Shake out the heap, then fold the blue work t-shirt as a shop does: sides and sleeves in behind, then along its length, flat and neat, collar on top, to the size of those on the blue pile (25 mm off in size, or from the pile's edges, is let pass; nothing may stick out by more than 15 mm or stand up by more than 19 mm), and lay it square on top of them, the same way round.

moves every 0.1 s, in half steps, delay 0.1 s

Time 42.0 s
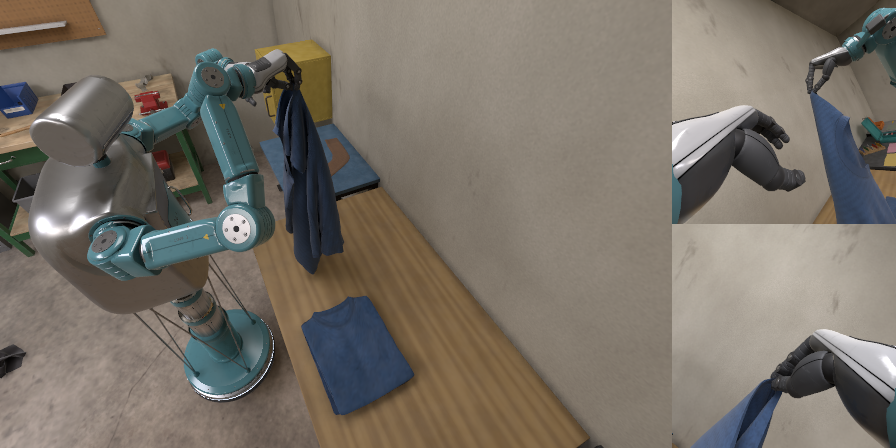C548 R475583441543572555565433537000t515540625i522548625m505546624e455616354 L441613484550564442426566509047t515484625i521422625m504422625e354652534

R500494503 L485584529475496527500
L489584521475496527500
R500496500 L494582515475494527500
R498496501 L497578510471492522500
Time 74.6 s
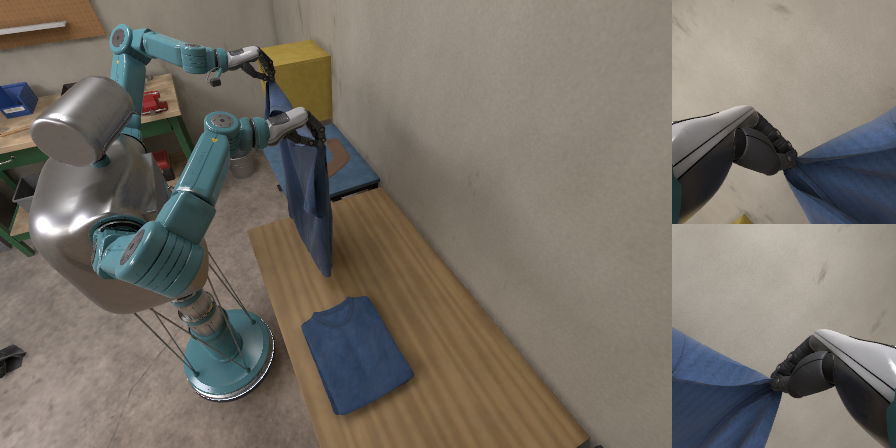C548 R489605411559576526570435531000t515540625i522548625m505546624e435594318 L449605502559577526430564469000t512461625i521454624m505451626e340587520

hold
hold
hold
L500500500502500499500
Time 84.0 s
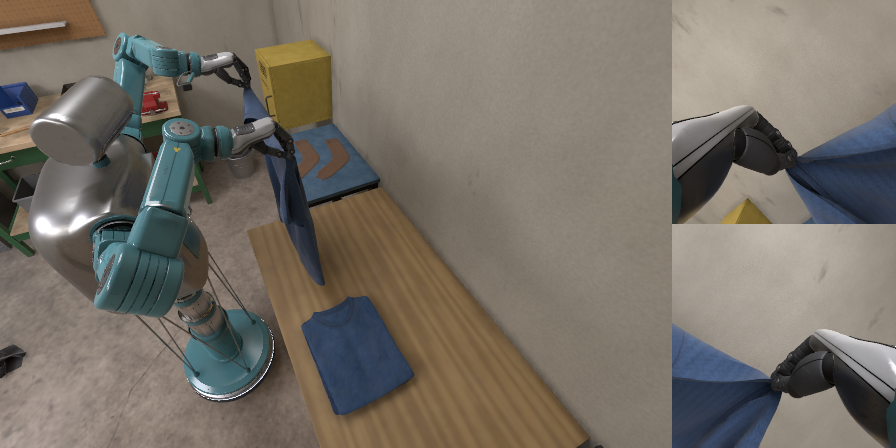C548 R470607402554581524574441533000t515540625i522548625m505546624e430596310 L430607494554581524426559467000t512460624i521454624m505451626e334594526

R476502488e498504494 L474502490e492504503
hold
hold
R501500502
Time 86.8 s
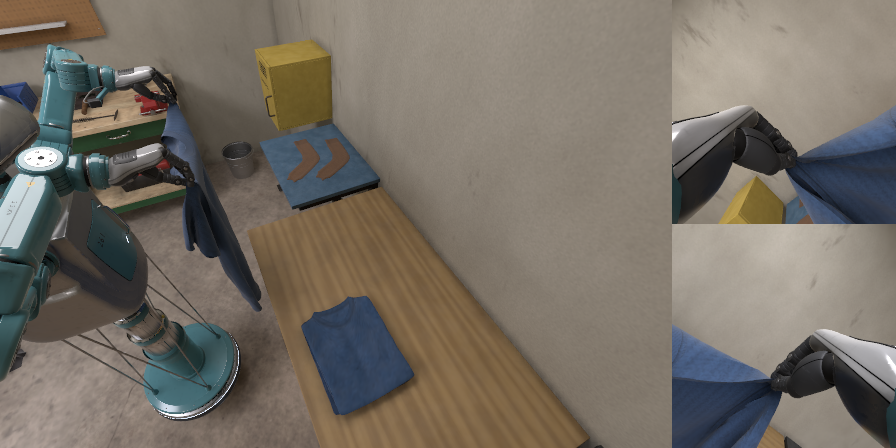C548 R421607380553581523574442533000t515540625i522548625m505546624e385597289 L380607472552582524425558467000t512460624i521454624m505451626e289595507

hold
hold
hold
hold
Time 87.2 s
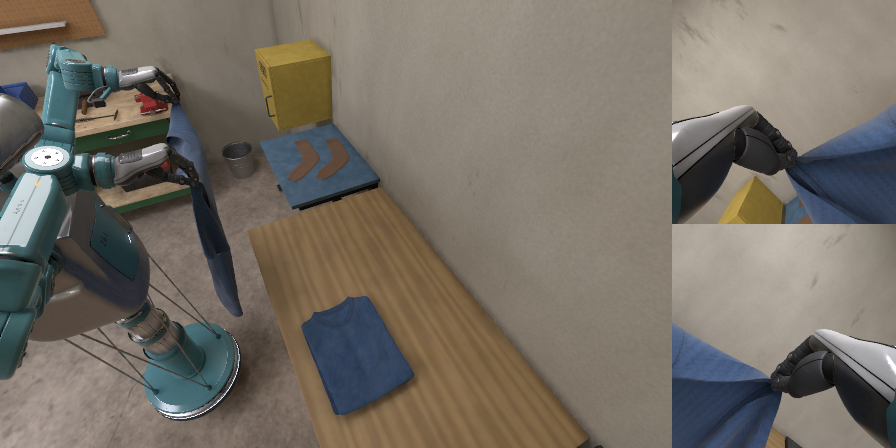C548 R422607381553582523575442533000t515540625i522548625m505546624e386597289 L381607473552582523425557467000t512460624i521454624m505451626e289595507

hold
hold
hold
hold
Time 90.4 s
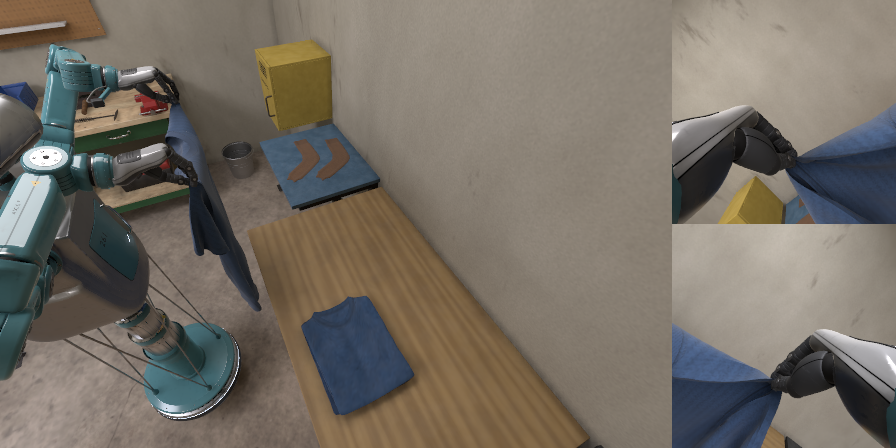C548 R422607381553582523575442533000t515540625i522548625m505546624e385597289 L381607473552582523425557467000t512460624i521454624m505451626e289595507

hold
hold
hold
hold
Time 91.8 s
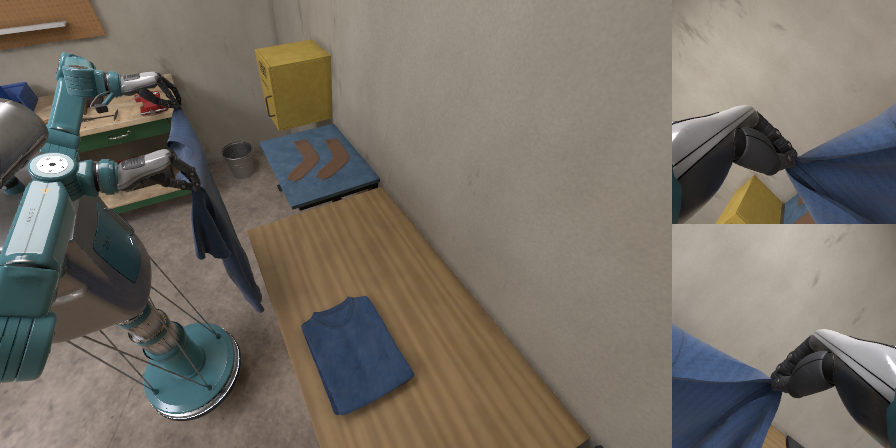C548 R422613381553582523575442533000t515540625i522548625m505546624e390606291 L382613473552582523425557467000t512460624i521454624m505451626e293604510

R500548500e522560509 L500546500e521560511
R501552502e520560507 L500552500e521562511
R503550500e518556507 L501550502e517558509
R500544500e515552506 L501544502e515552506
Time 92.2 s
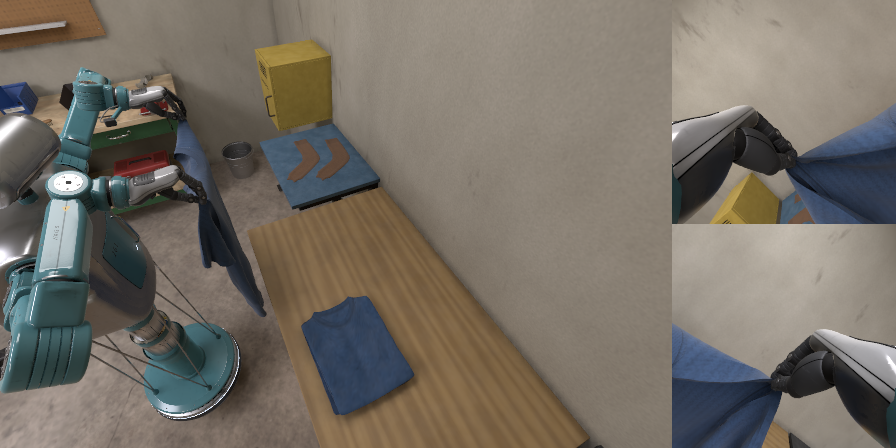C548 R422623381553582523575442533000t515540625i522548625m505546624e394618292 L382624473552582523425557467000t512460625i521454624m505451626e297617512

R499540498e515550506 L500540500e515550506
R500540500e516550508 L499542498e516550505
R501540502498500501500e515548509 L500540500e515548506
R501542502e513548507 L503542500e515548506
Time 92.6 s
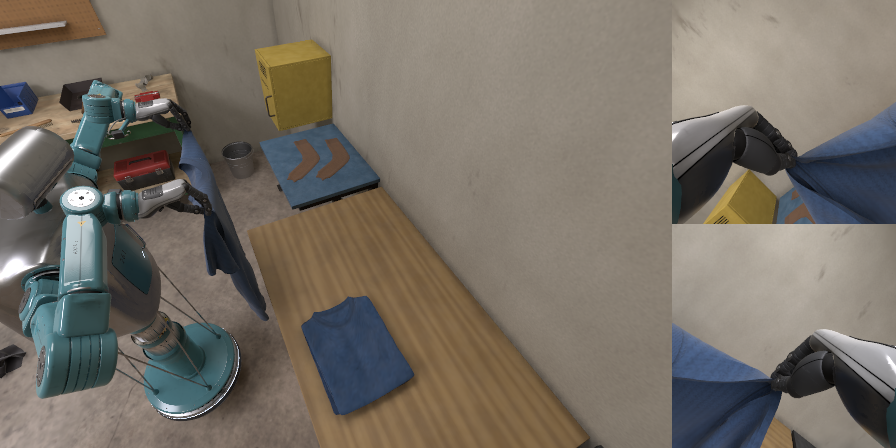C548 R422632381553582523575443533000t515540625i522548625m505546624e397629294 L382632473552582523425557467000t512460625i521454624m505451626e300628513

R500542500e513548507 L501540502e516548505
R500544500e515550506 L500542500e516550505
R500544500e516552508 L500546500e516550505
R500544500e516550508 L500546500e516550505
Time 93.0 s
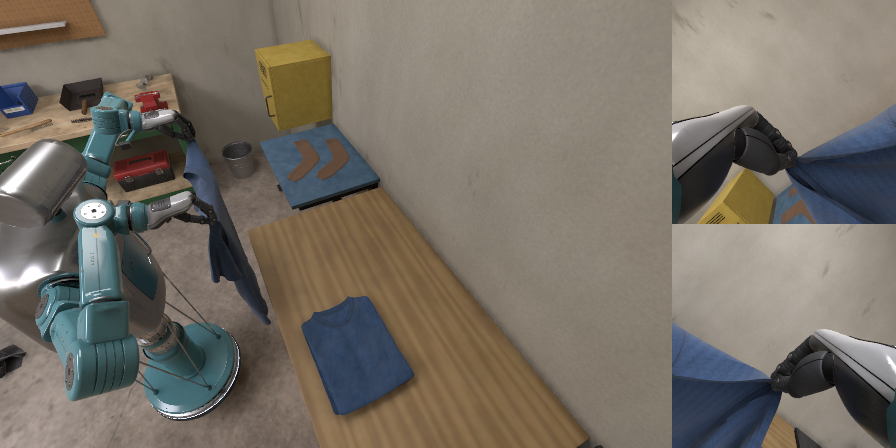C548 R422641381553582523575443534000t515540625i522548625m505546624e400640295 L382642473552582524425557467000t512460625i521454624m505451626e304638515

R500542500e513548507 L500540500498500501500e516546505
R500542500e515548509 L500542500e516548505
R500544500e517550509 L500546500e519550505
R501540502e515546509 L500540500e519546505
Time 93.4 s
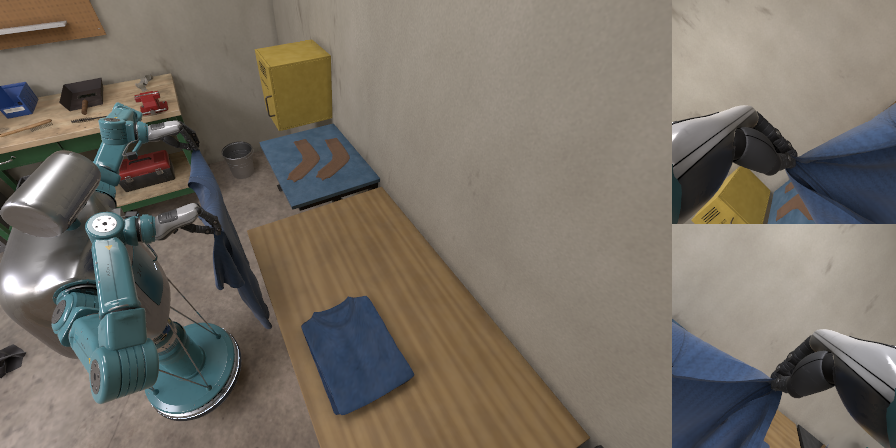C548 R422650381553582523575443534000t515540625i522548625m505546624e403647297 L382650473552582523425557466000t512460625i521454624m505451626e306646516

R501540502e515546509 L500538500e518544504
R500542500e517548509 L500542500e519548505
R500546500e519550511 L501546502e520548507
R500542500e517544509 L503542500e519544505
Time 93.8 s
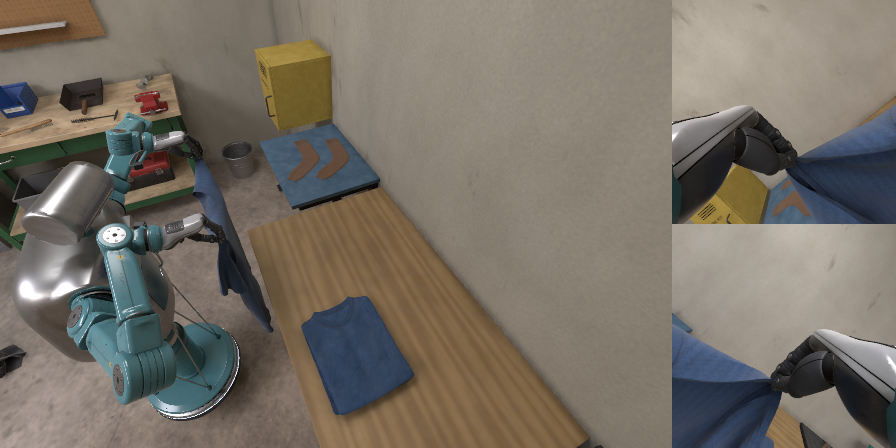C548 R423659381553582523575443534000t515540625i522548625m505546624e406658298 L382659473552582523425557466000t512460625i521454624m505451626e310656517

R500536500e515540509 L500536500e518540504
R500536500e516542511 L499536498e518540504
R500540500e517546512 L500540500e521544504
R500544500e520548513 L500544500e525548506
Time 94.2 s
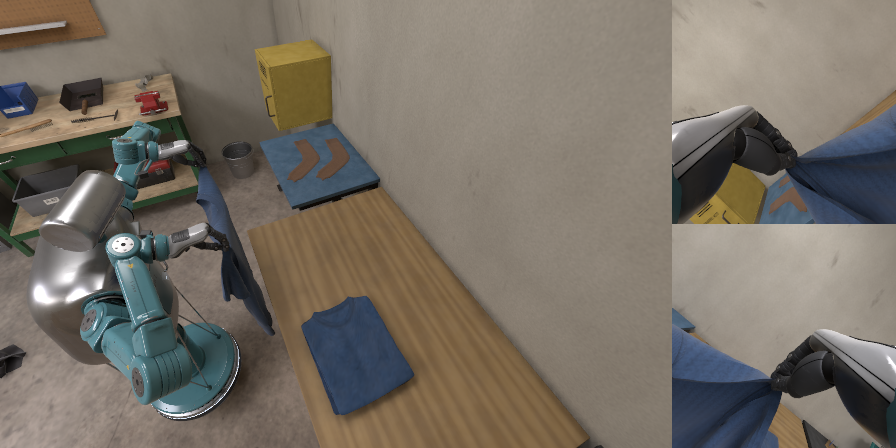C548 R423668381553582523575443534000t515540625i522548625m505546624e410669301 L382668473552582523425557466000t512460625i521454624m505451626e315668518

R500542500e520546513 L500542500e525546506
R499540498e518544514 L499540498e524544505
R499540498e521544517 L497540500e526544505
R499534498e521540517 L498536501e525540503
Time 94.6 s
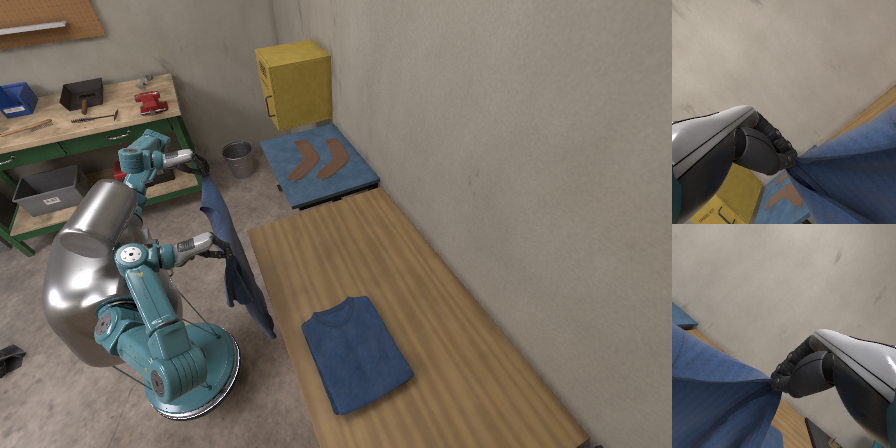C548 R422677381553582523575443534000t515540625i522548625m505546624e415679304 L382677473552582523425557466000t512460625i521454624m505451626e320678519

R499530498e518534517 L498530501e524536502
R497524500e517532519 L497524500e526532500
R497518500e517526519 L499516498502500499500e526524498
Re511514514 L499508498e519514498
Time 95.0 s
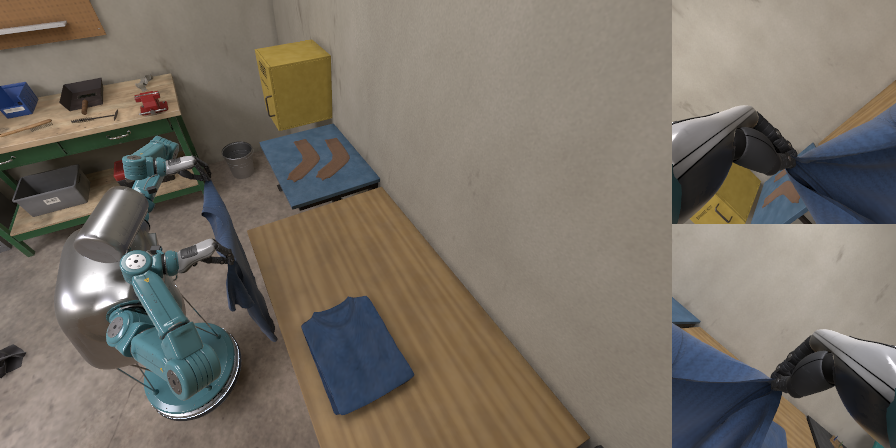C548 R422682381552582523575443534000t515540625i522548625m505546624e419686308 L382682473552582523425557467000t512461625i521454624m505451626e325685520

L496502498e509504498
hold
hold
hold
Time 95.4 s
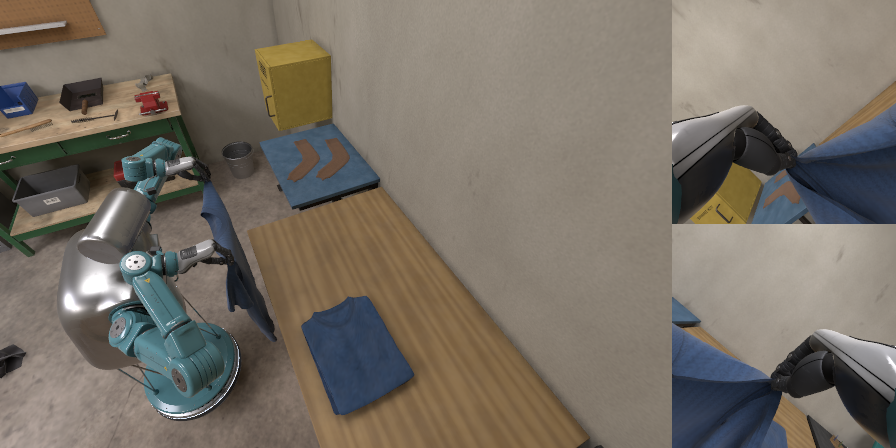C548 R422682381553582523575443534000t515540625i522548625m505546624e419686308 L381682473553582523425558467000t512461625i521454624m505451626e326685520

hold
L500500500
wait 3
R500500500502500499500
hold
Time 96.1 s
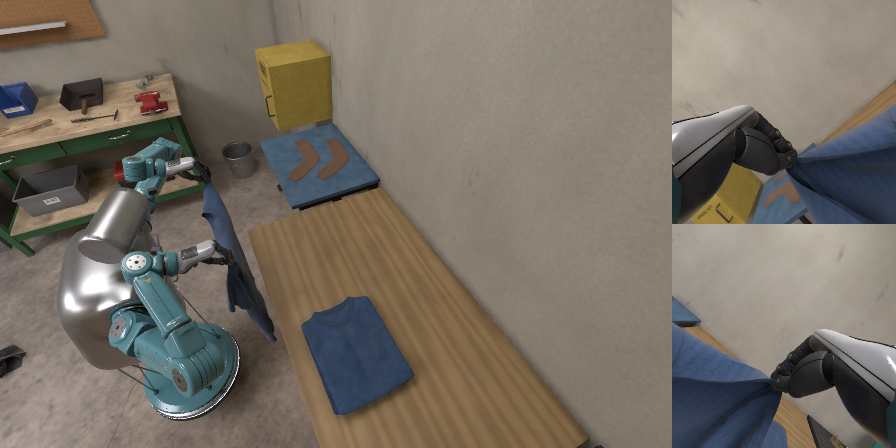C548 R422682381553582523575443534000t515540625i522548625m505546624e419686308 L381682473552582523425557467000t512461625i521455624m505451626e326685520

hold
hold
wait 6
B504500500
B513500500
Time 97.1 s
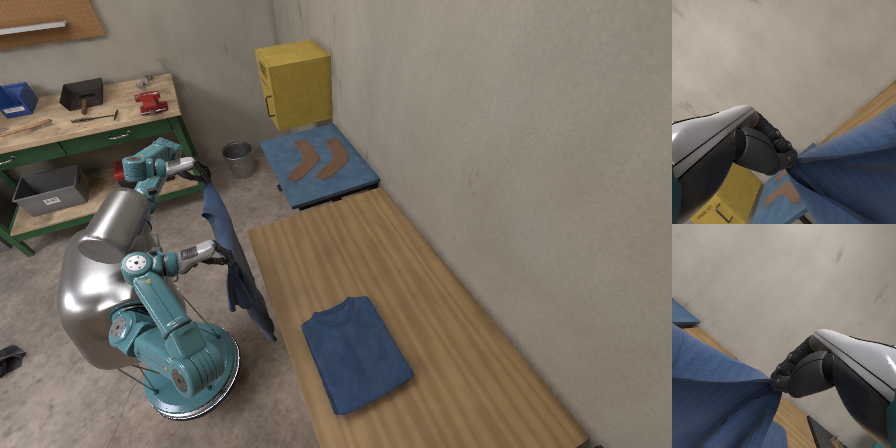C548 R422682381553582523575442533000t515540625i522548625m505546624e419686308 L381682473552582523425557467000t512461625i521455624m505451626e326685520

B525500500
B537500499
B547500499
B555500499
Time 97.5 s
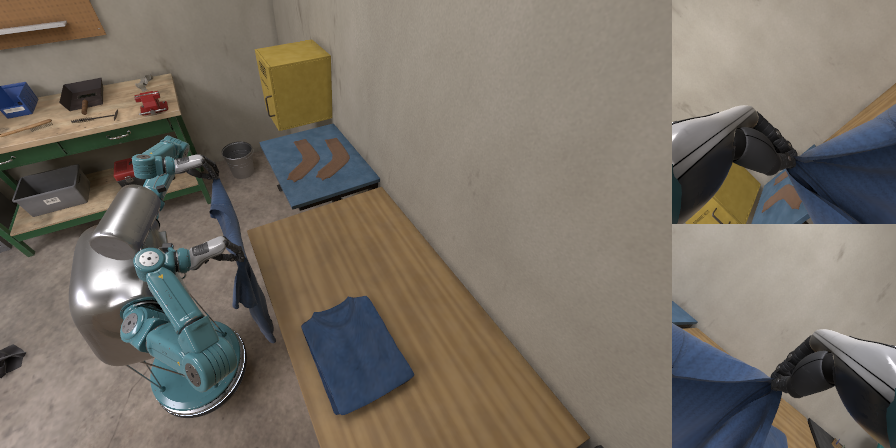C548 R433682386553581523575442533000t515540625i522548625m505546624e433686314 L393682478553582523425558467000t512461625i521455624m505451626e341685526

B560500499
B562500499
R500500500 B561500499
B558500499
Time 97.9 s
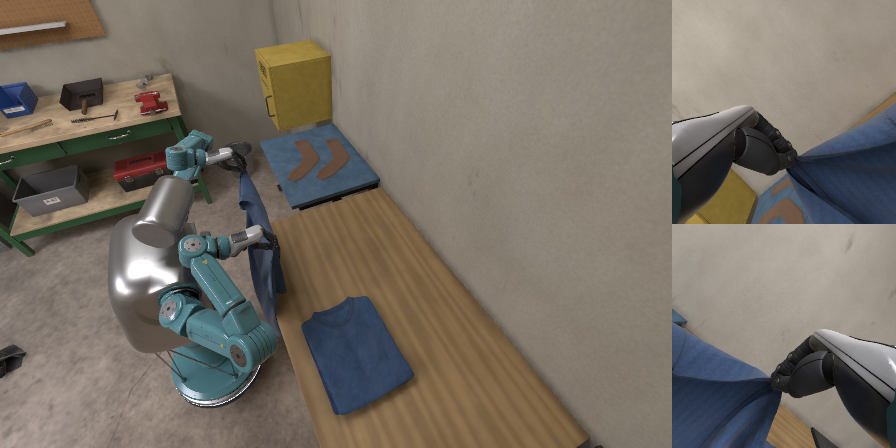C548 R455682395553582523575442533000t515540625i522548625m505546624e452686322 L415682487553582523425557467000t512461625i521455624m505451626e360685534

B553500500
B545500500
B535500499
B523500499
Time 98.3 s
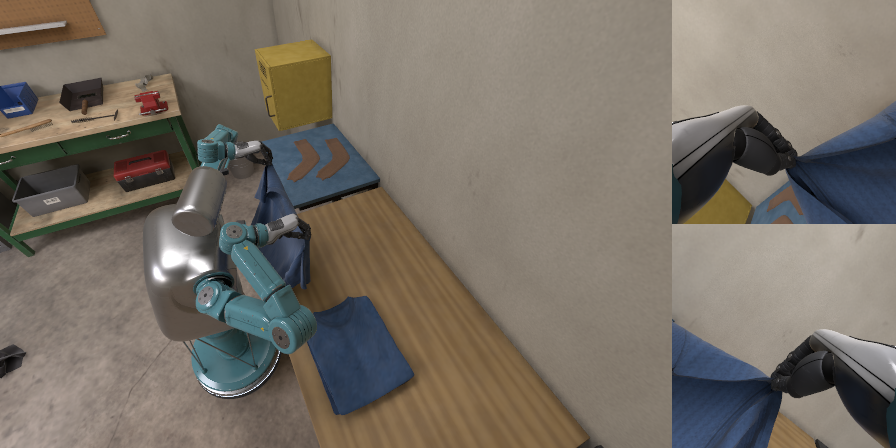C548 R477682405553582523575442533000t515540625i522548625m505546624e473686332 L437683497552582523425557467000t512461625i521455624m505451626e382685544

B510500500
hold
hold
hold
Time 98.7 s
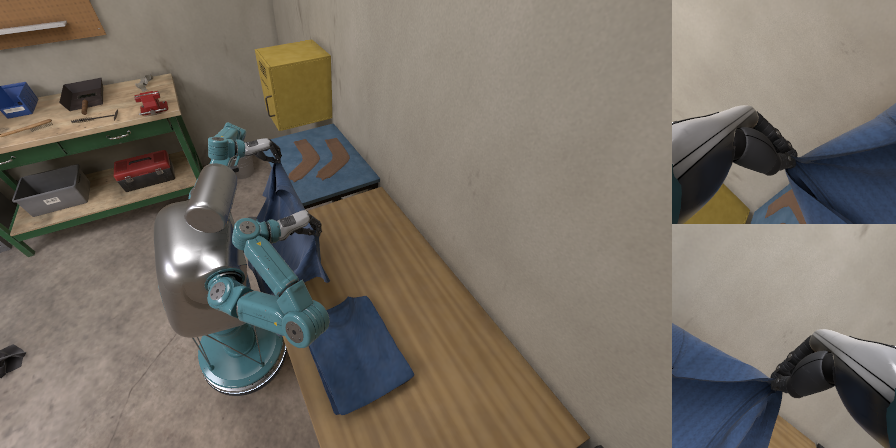C548 R482682407553582523575442533000t515540625i522548625m505546624e479686334 L442682499553582523425557467000t512461625i521455624m505451626e388685546

hold
hold
hold
hold
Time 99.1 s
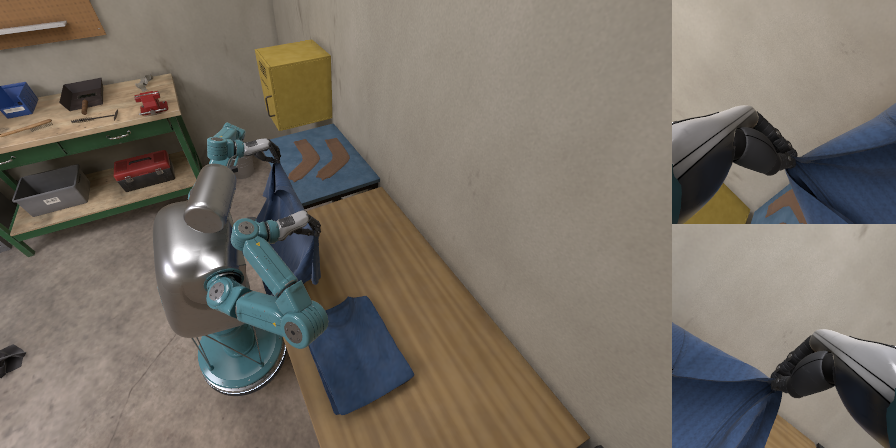C548 R482682407553582523575442533000t515540625i522548625m505546624e479686334 L442682499553582523425557467000t512461625i521455624m505451626e388685546

hold
hold
hold
hold
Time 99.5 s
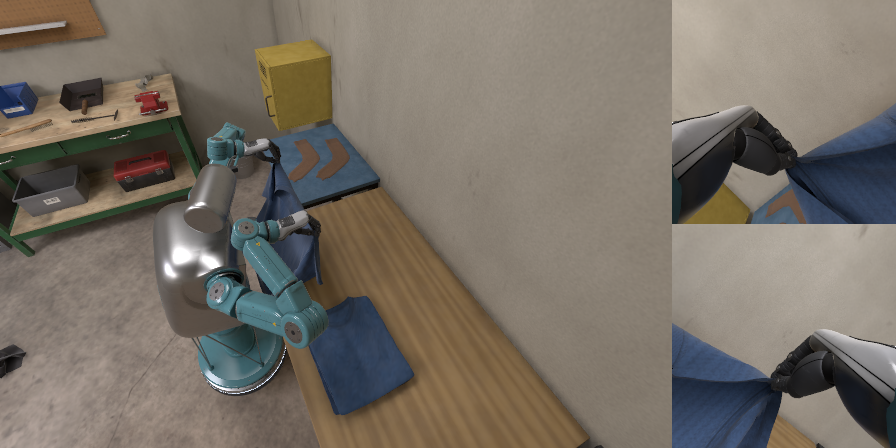C548 R482682407553582523575442533000t515540625i522548625m505546624e479686334 L442682499553582523425557467000t512461625i521455624m505451626e388685546

hold
hold
hold
hold
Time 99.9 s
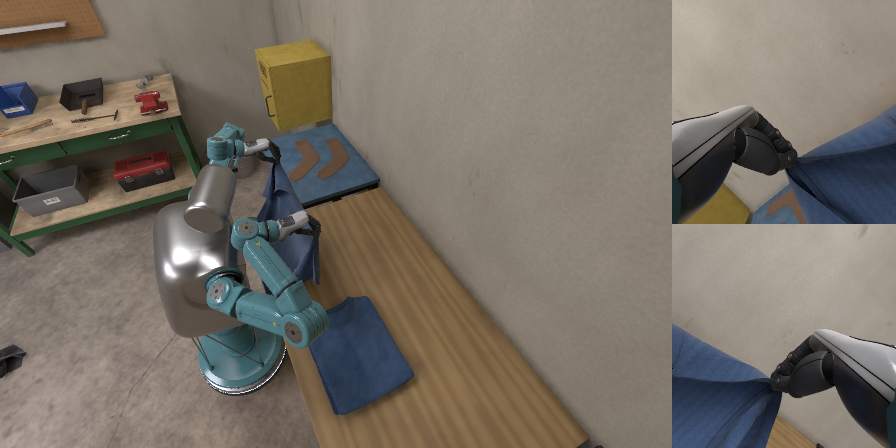C548 R482682407553582523575442533000t515540625i522548625m505546624e479686334 L442682499553582523425557467000t512461625i521455624m505451626e388685546

hold
hold
hold
hold
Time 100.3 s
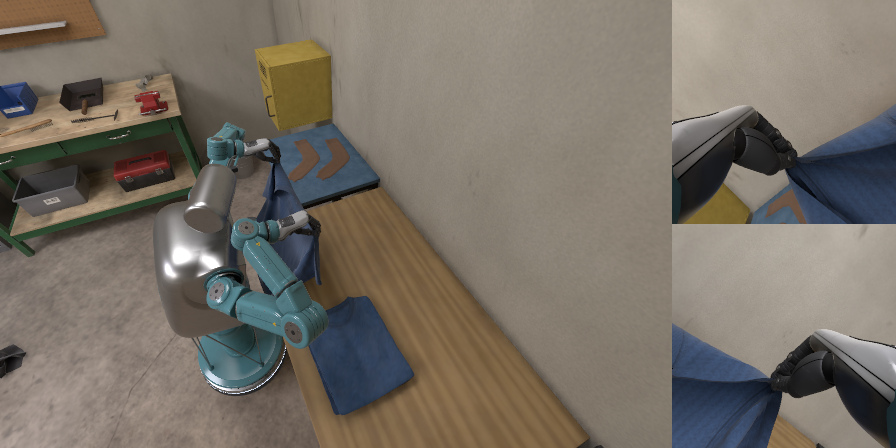C548 R482682407553582523575442533000t515540625i522548625m505546624e479686334 L442682499553582523425557467000t512461625i521455624m505451626e388685546

hold
hold
hold
hold
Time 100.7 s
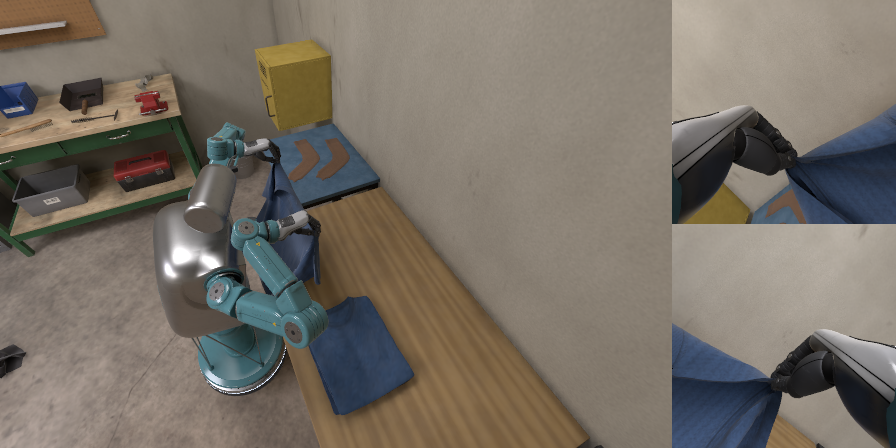C548 R482682407553582523575442533000t515540625i522548625m505546624e479686334 L442682499553582523425557467000t512461625i521455624m505451626e388685546

hold
hold
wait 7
R534508514e493506488 L534510514e485506507
R565518528498500501500e490512475 L565520528500500503500e474510512
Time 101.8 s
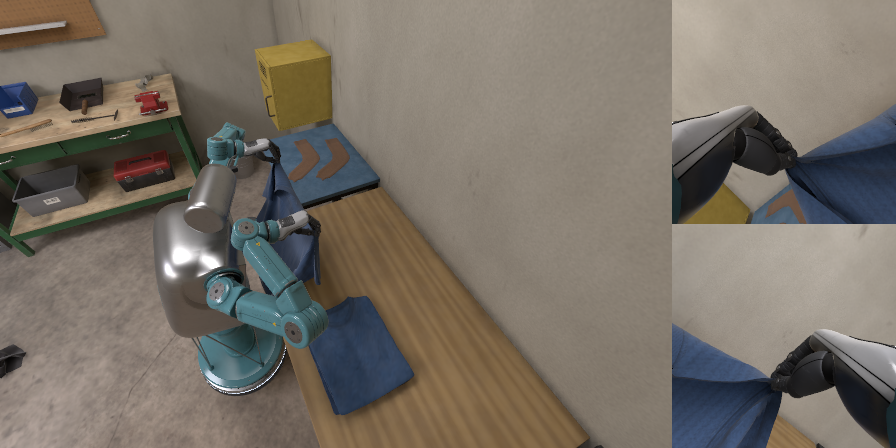C548 R483682407553582523575442533000t515540625i522548625m505546624e478687333 L443682499553582523425557467000t512461625i521455624m505451626e387686547

R581526533500500503500e498520484 L578526536e486520511
R578528533500500503500e509528498 L577526534498500501500e505526509
R576530533e516532508 L576528533
R573530532498500501500e516528511 L573530532498500501500
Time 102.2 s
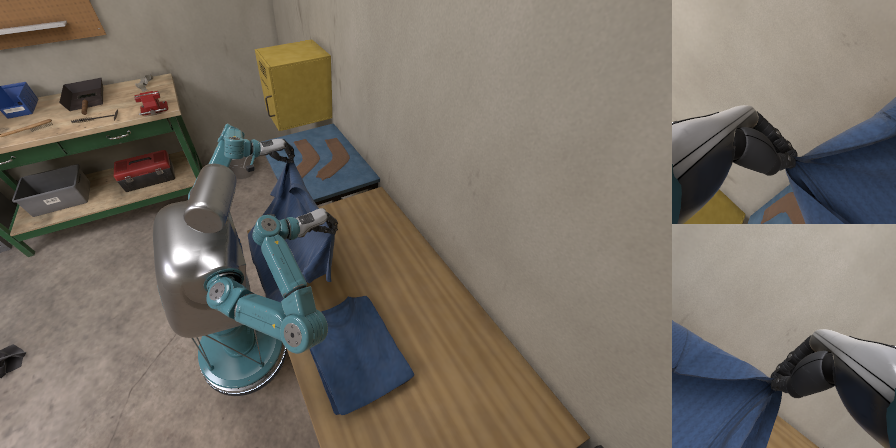C548 R499688414551583522576444533000t515540625i522548625m505546624e480692332 L459688506551583522424555466000t512460624i521455624m505451626e387690548

R570532529 L569534530
R568532529501500502500 L566534530
R564534527501498502500 L562534528500500500500
R561538526498498501500 L561536526500500503500
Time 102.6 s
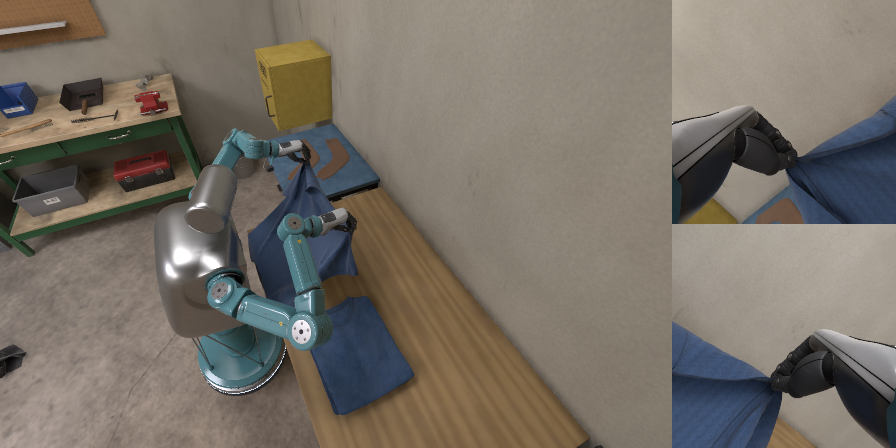C548 R512694420550584522577445533000t515540625i522548625m505546624e482696335 L472694512550584522423554466000t512460624i521455624m505451626e390695549

R557540524498500501500 L557540524
R554540524500500503500 L554540524498500501500
R551540524498500504500 L551542524500500503500
R550544522498500504500 L550544522498500504500
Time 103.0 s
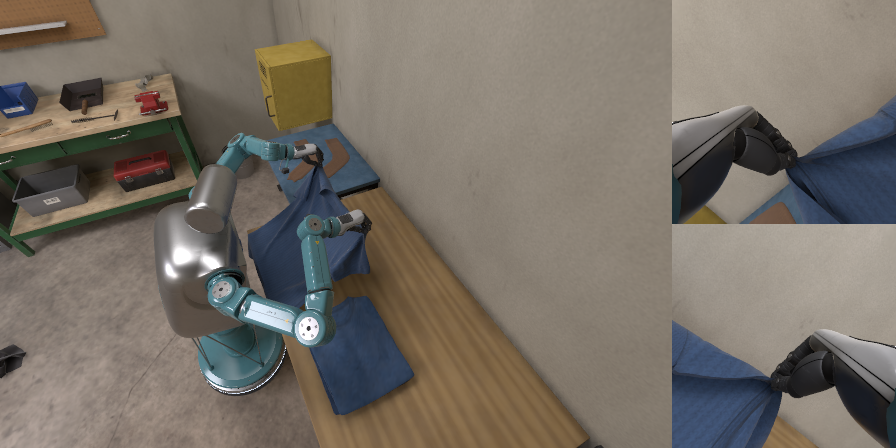C548 R524702425548585521578447534000t515540625i522548625m505546624e485701338 L484702517548585521422552466000t512460624i521455624m505451626e394701548

R547548519498500504500 L549548521496500505500
R545550519498500507500 L545550519496500505500
R543552520498500507500 L542552518498500504500
R542554518496500505500 L540554519498500507500
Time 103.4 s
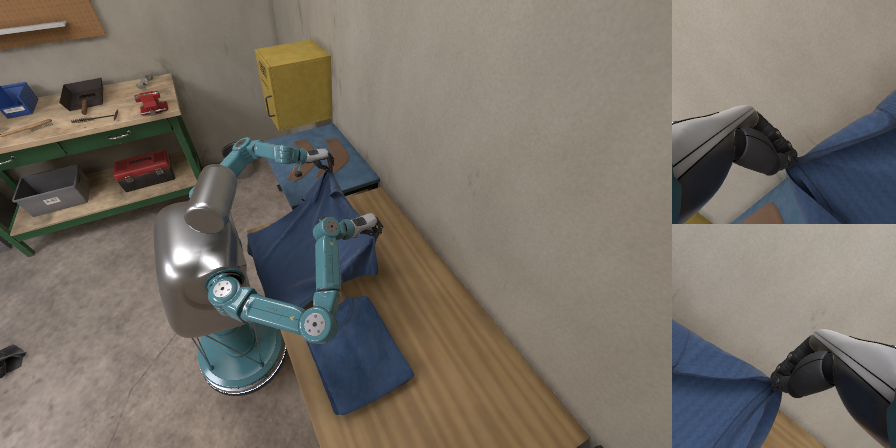C548 R535713430544588519581452535000t515540625i522548625m505546624e487707343 L495714522544588519420548465000t512460624i521455624m505451626e399707547

R538554516496500505500 L539554518498500507500
R537552515499500506500 L537552515496500505500e514514492
R534552514498500504500 L534550514498500504500
R531552514498500504500 L531550514498500504500
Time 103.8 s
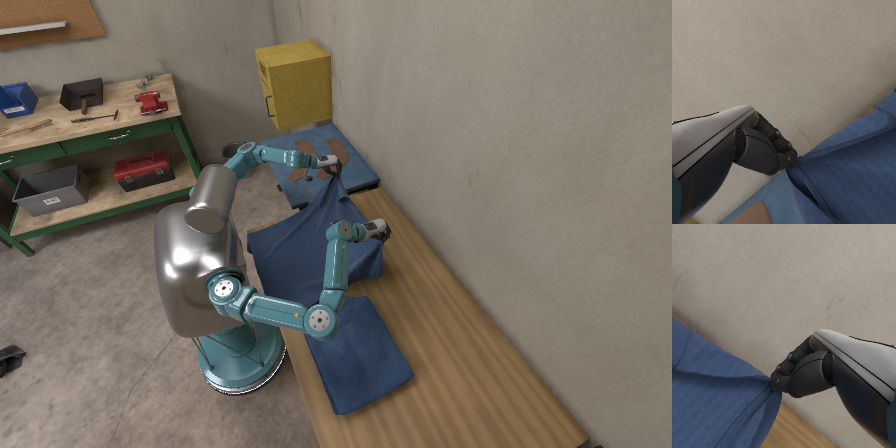C548 R543725433540590518582456536000t515540625i522548625m505546624e488711347 L503725525540590517418543464000t512460624i521455624m505451626e403711545

R531554514498500504500 L531554514498500504500
R530552512498500504500 L530552512498500504500
R527550512498500504500 L527552512498500504500
R524550512498500504500 L524550512498500504500
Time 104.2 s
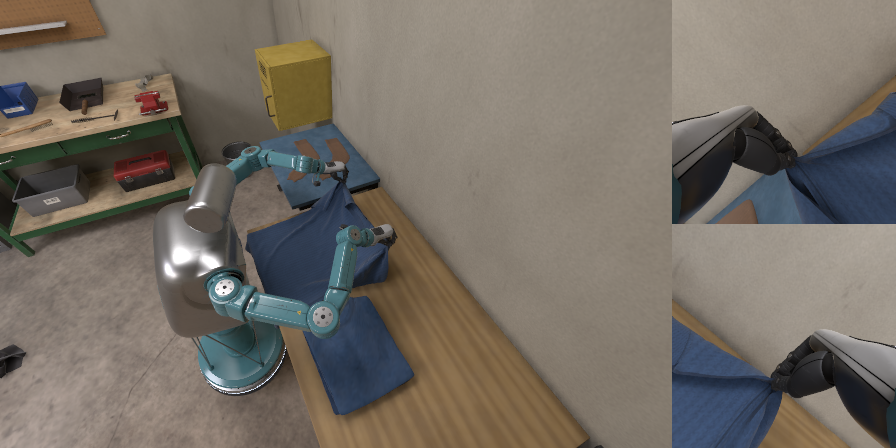C548 R549736436537592516584460537000t515541625i522548625m505546624e489716351 L509736528537592516416540463000t512460624i521454624m505451626e406716543

R526550510498500504500e503512518 L524552512498500504500
R526550510498500504500 L526548510498500504500
R523546510498500504500 L526548510498500504500
R523548510496500505500 L524546512499500506500e516510488
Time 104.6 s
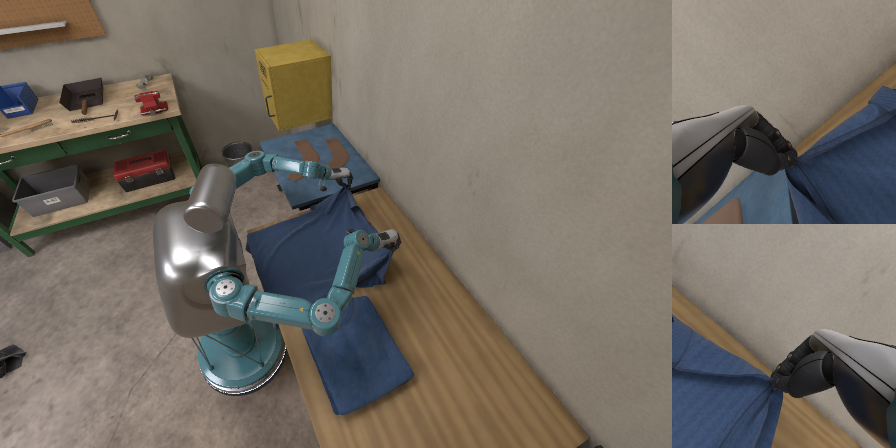C548 R555747438534593515585463537000t515541625i522548625m505546624e490719355 L514747530534593514415537462000t512460624i521454624m505451626e410720541

R523544510498500504500 L521544511499500506500e516508488
R523542510498500504500 L521540511498500504500e517510487
R522538509498500504500 L522540509498500504500
R522538509498500504500 L522538509498500504500
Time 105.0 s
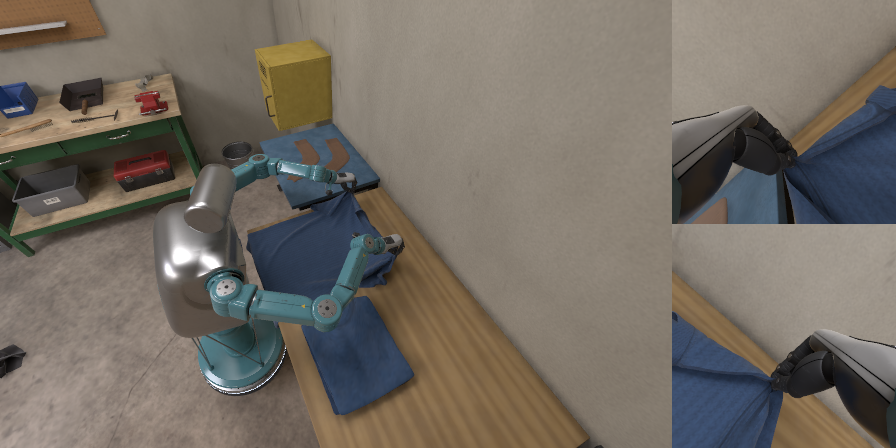C548 R559756440530594513586467538000t515541625i522548625m505546624e490722360 L519756533530594513413533462000t512460624i521454624m505451626e413722538

R522538509498500504500 L520538507498500504500
R520538510498500504500 L519538508498500504500
R519534508498500504500 L517534509498500504500
R516534508498500504500 L519532508498500504500
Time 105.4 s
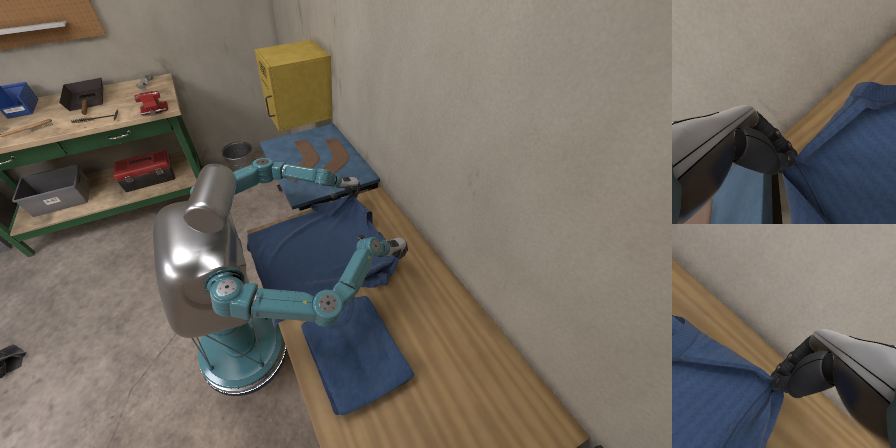C548 R564764442527596512587470538000t515541625i522548625m505546625e490725365 L523764534527596512412529462000t512460624i521454624m505451626e417725534

R518532507498500504500 L519532508498500504500
R518530507498500504500 L518530507498500504500
R509518505 L509518505
hold
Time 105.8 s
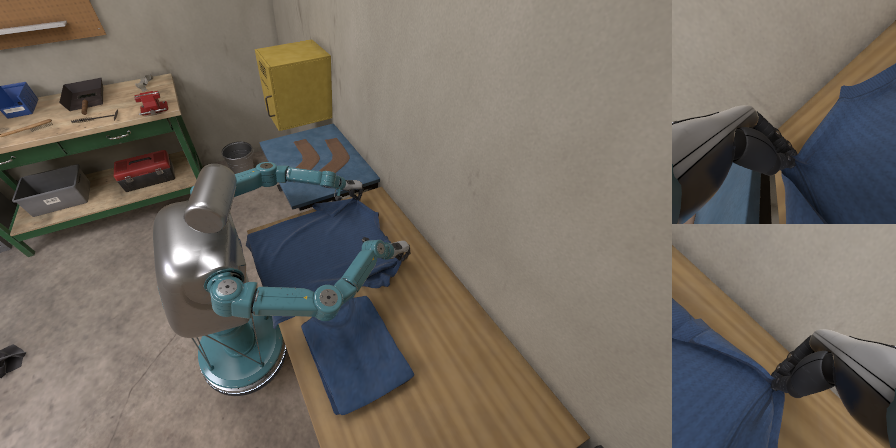C548 R567770444524596511588473539000t515541625i522548625m505546625e490727370 L527770536524597510411526462000t512460624i521454624m505451626e421726530

R500498500
hold
hold
hold
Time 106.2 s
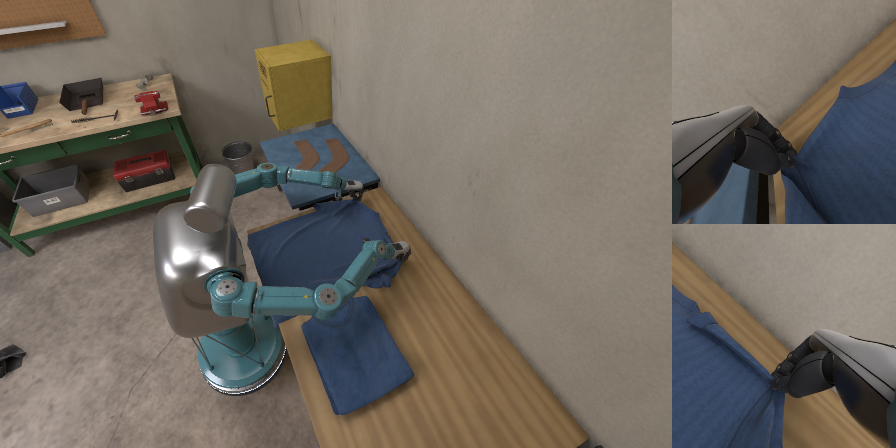C548 R567771444524596511588474539000t515541625i522548625m505546625e490727371 L527771536524597510412526461000t512460624i521454624m505451626e421727530

hold
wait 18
R507506502500500497500 L507506502502500499500
R514512505502500496500 L515512506504500495500
R518516507502500493500 L519516508504500492500
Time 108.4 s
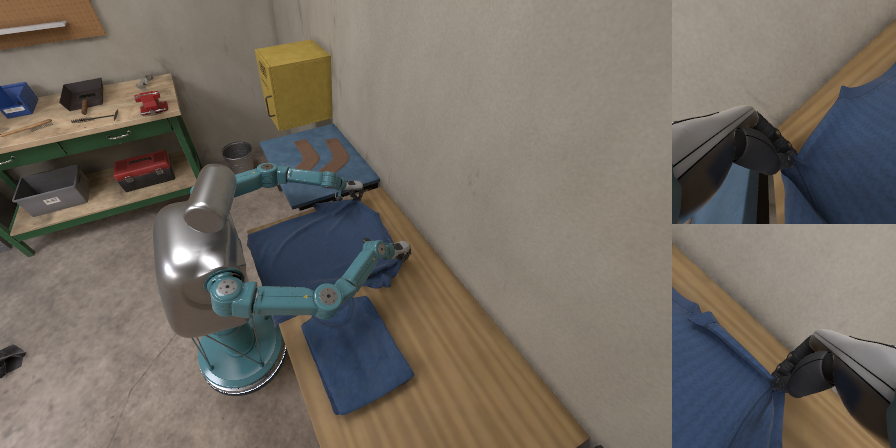C548 R568771444525596511588473539000t515541625i522548625m505546625e490727371 L527771536524596510412527461000t512460624i521454624m505451626e421727529

R519514508502500493500 L517514509504500492500
R517514509502500493500 L516512508504500492500
R519512508504500492500 L517510509504500492500
R519510508504500492500 L520510510504498492500
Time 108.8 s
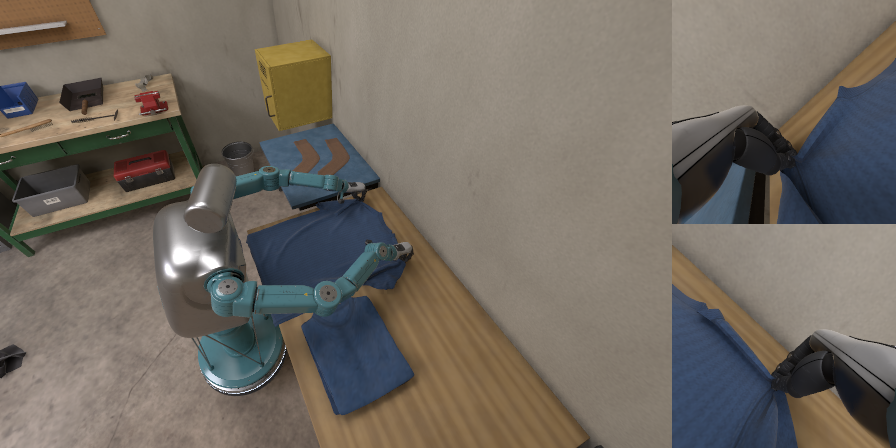C548 R572774446530595513587468538000t515541625i522548625m505546625e489730376 L532774538530594513413533463000t512460624i521454624m505451626e424730526

R520510507504500492500 L522510509504500492500
R520510507503500490500 L519510508504500492500
R519508508504500492500 L517510509504500492500
R512508506 L512508506
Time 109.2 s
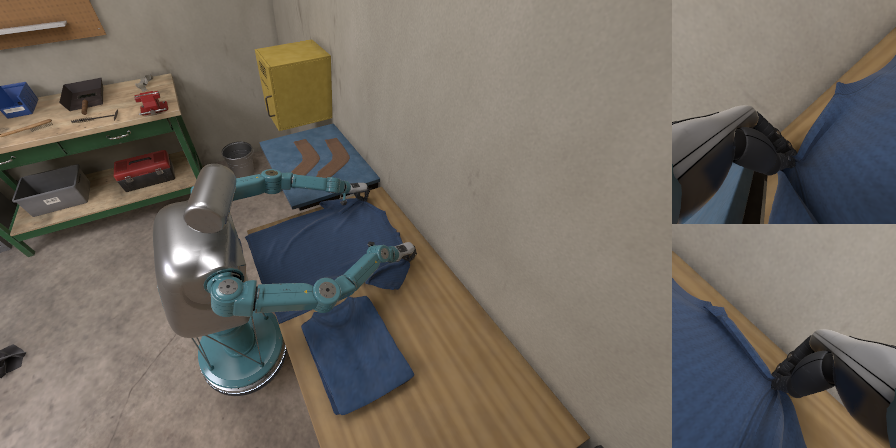C548 R576776448536592516584461537000t515541625i522548625m505546625e488731380 L536776540536592516416539463000t512460624i521455624m505451626e426731522

hold
hold
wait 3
Rt505538478i496474485m501489493 Lt508461479i496523487
Rt503525487i498487493m500498497 Lt506475488i498511494m500506495
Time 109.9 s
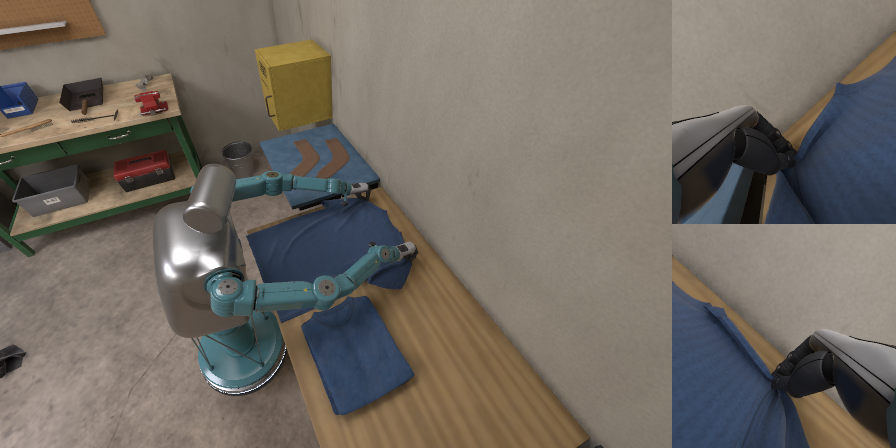C548 R577776448537592517584460537000t515541625i522548625m505546625e488731381 L537776540537591516416541464000t512460624i521454624m505451626e427731521

Rt501500497i500506499m500514500 Lt504500498i500490501m499489499
R502508499t501483500i501520501m500519501 Lt503516500i501476502m499482500
Rt502480501i503521501m500524502 Lt504519500i500477501m500484499
Rt501478502i501518500m500517501 Lt503521501i499480499m500486500
